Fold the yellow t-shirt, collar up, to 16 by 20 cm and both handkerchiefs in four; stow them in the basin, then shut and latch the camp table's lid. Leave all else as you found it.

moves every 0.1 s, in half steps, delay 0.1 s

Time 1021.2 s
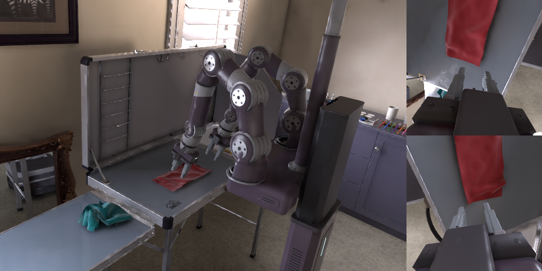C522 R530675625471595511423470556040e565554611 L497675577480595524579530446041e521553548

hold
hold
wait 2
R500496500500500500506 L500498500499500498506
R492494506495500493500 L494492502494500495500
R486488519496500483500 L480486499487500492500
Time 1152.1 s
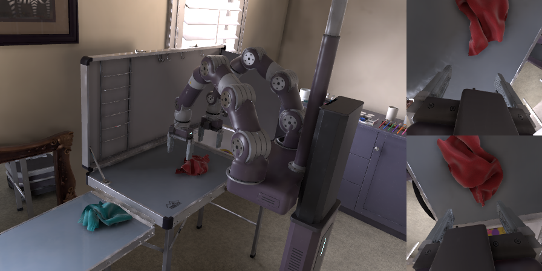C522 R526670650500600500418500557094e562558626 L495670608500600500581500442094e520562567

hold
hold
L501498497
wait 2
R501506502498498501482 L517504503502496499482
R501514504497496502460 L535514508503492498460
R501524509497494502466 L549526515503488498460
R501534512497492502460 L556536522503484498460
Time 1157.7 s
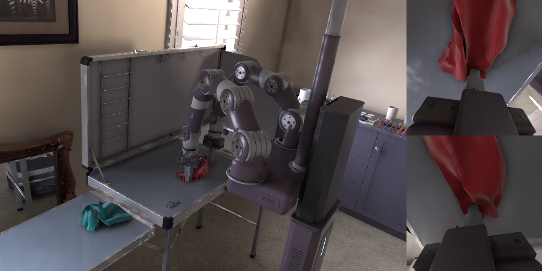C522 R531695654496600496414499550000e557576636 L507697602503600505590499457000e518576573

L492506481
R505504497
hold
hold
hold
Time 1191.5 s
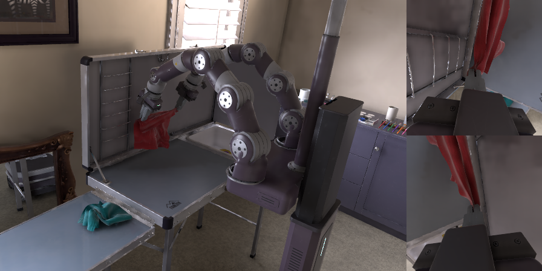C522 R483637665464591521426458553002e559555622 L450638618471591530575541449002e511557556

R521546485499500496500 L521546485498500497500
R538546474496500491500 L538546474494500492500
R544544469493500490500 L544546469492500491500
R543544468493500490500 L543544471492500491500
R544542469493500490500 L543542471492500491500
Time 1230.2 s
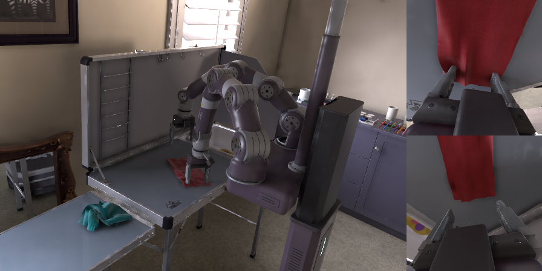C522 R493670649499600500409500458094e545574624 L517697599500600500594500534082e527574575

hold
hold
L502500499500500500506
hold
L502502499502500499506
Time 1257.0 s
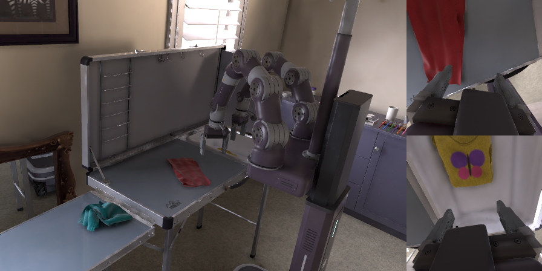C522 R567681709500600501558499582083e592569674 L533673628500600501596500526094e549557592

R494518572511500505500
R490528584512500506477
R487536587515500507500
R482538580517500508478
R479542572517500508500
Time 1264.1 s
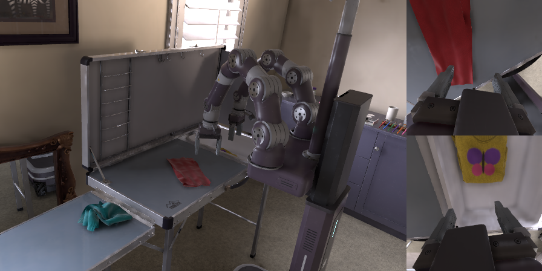C522 R560676694500600501546499589086e587563663 L522672622500600500600499505086e543557588

R462486427498476501500 L450496469500534500500
R463488428498476501497 L452496472498534501497
R462488431498478501500 L455496477499534503500
R461490430498478501497 L458498481501536502497
R462494431498476501500 L461498486500536500500
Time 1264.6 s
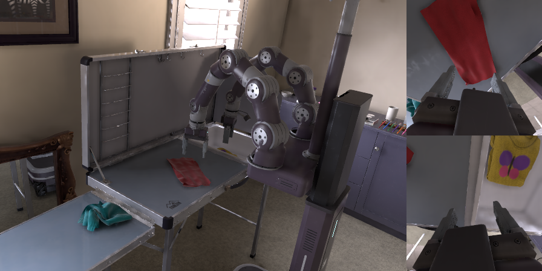C522 R549673675500600501526499597077e582559652 L509671615500600501596500473077e535558583

R461496432497476499497 L463498489498534501497
R463496436497478499500 L468500495499534503500
R463498436498476501496 L471500500501534502496
R464500437498476501500 L474502501500534500500
R464502437498476501497 L474504501500534500497
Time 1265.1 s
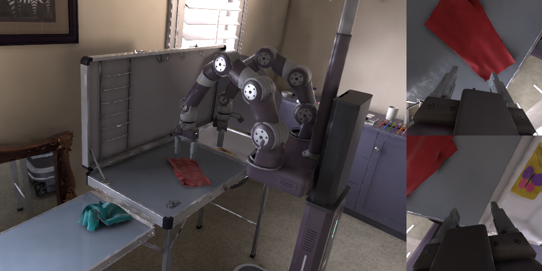C522 R539672657501600500503500600070e576560642 L499672613500600500582500443070e530560583

R464504440498476501500 L476508504501534502500
R464504440498476501497 L476508507501534502497
R465506439498476501500 L476512507501534502500
R465508442498476501496 L477514506501534502496
R466510443498476501500 L478516508501534502500
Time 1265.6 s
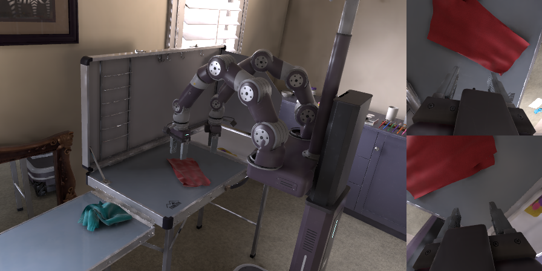C522 R529674641501600500481500598060e570563632 L492675615500600500559500419060e526565584

R467510445498476501500 L481516508500532500500
R472510456500480500500 L484514509500528500500
R480508468500486500500 L488510508501520502500
R492504481 L495504503501510502500
R498500494499498503500
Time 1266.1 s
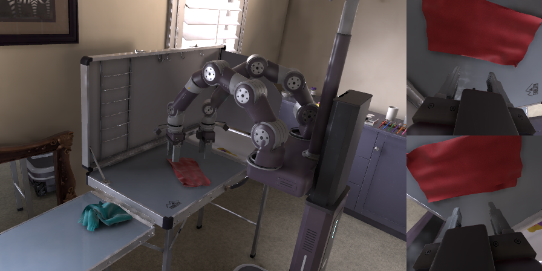C522 R521677629501600500464500593060e566567626 L487679617500600500537500407060e523570586

L503498501
hold
hold
hold
R503498501
R504498502
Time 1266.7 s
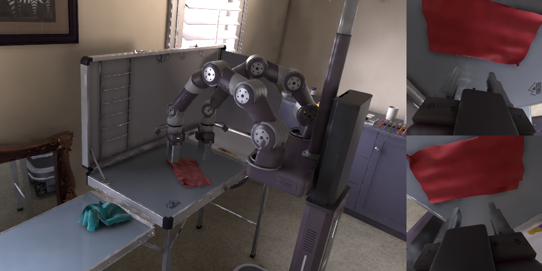C522 R521677629500600500464500593060e566567627 L487679617500600500537500407060e523570586

hold
hold
hold
R499510498499500503497 L506510501500502500497
R495524496497502507500 L509522503501502497500
R491536494497502509500 L513534505501500494500
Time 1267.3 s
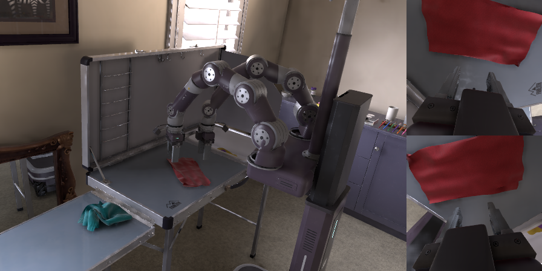C522 R520678629499600500464500593057e565569627 L488681617501600500536500407057e522572587

R488544494497502509500 L516542509503500493500
R485548493496504512500 L517546508504500495500
R487546495496504512500 L516546506504500495500
R492538496497502509497 L515536507502502496497
R494528495497502509500 L511526505502502496500
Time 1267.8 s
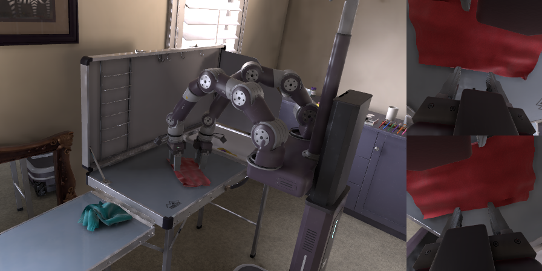C522 R517691628490599496467500594057e561577627 L491693619506600502536500407056e520581590

R498514497 L507514503
hold
hold
hold
hold
hold
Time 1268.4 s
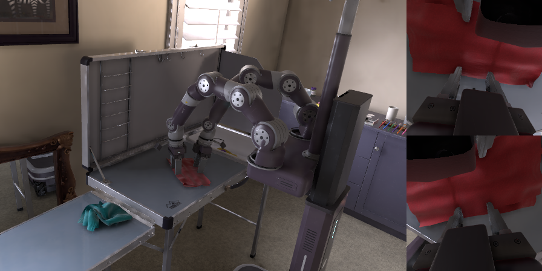C522 R516694627487599495467500594054e561579628 L492695620508600503535500407054e519582590

R500500500
R500502500 L502502499
R502504499 L503504501
R502506499 L503504501
R502506499 L503504501
R503506501 L502504499
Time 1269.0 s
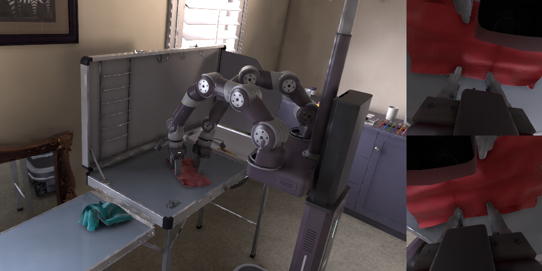C522 R515695627487599495467500594054e560580628 L493697620508600503535500407054e519583591

L502504499
L502506499
hold
hold
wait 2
R503504501500500500490 L502504499500500500490
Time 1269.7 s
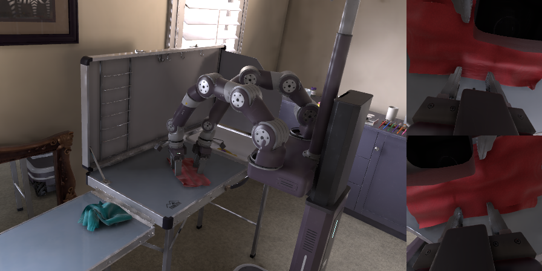C522 R515695627487599495467501594054e560580628 L492697620507600503535500407054e519584591

R503504501500500500490 L502504499500500500490
R502506499500500500493 L503504501499500498496
hold
R503504501
L503504498
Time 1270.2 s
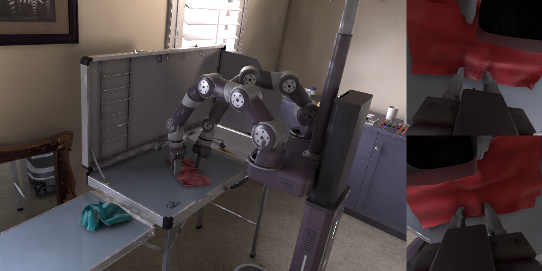C522 R516695627487599495467501594044e560580628 L492697620508600503535500406044e519584591

hold
R502506499
R502506499501500502490 L503506498500500500490
R502504499501500502490 L503504498500500500490
R503504501500500500497 L503504498499500498496
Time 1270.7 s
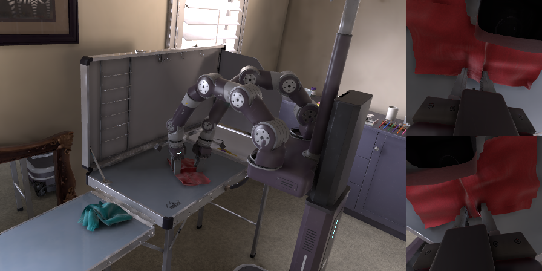C522 R516695627487599495467500595029e560580628 L492697620507600503535500406030e519583591

hold
R503506501
L503506498
R503506501502500499490 L502506499500498500490
R503504501502500499490 L503506498500498500490
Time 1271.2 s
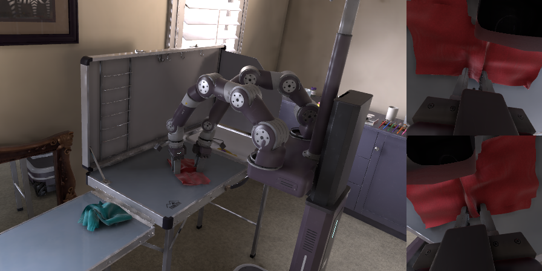C522 R516695627487599495467501595017e560580628 L492697620507600503536500407017e519584591

R500506500501500502496 L503504498500500500496
hold
R503504501
L503506501
R503506501500500500493 L503504501501500497493
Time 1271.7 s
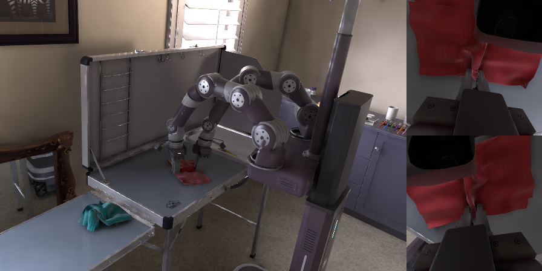C522 R516695627487599495467500595013e560580628 L492697620507600503536500407013e519583591

R503506501500500500493 L503504501501500497494
L502504499500500500495
L503506498500500500495
L503506498500500500495
hold
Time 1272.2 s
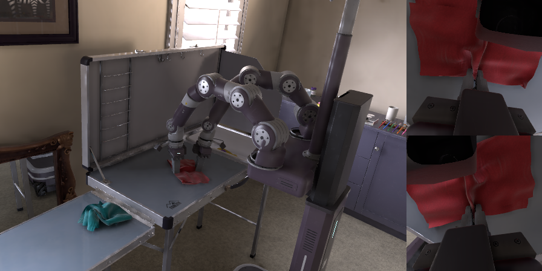C522 R516695627487599495467500595009e560580628 L492697620507600503536500407010e519584591

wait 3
R503496501 L503496501
R503486501 L504488499
R500474500 L502474499
R502464499 L502462499
R502460499 L502460499
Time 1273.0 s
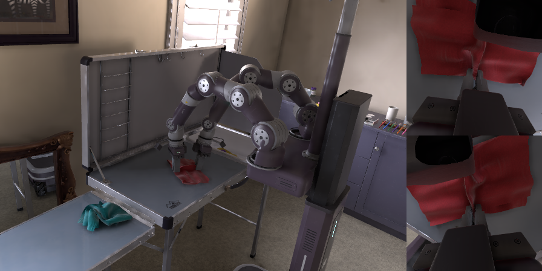C522 R515691627487599495467500595008e562576627 L492694620508600503536500407010e520580590

R502462499 L504462499
R503470501 L503468501
R500478500 L502478499
R502488499 L502488499
hold
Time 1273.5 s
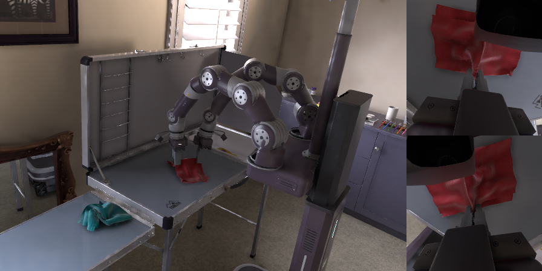C522 R515683627487599495467500595008e565571627 L492685620508600503536500407010e522575588

hold
hold
hold
R501486502 L502484499
R501470502500498500500 L502470499
R503458501 L502456499
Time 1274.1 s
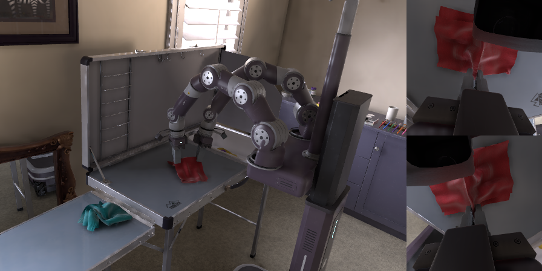C522 R515680627487599495467500594008e566569627 L492682620508600503536500407010e523572587

R502450499500496500500 L503448498
R502450499 L502446499
R504450502500496500500 L504448499
R508450509500490500500 L513448501499492498500
R517450515499484498500 L525450505499484498500
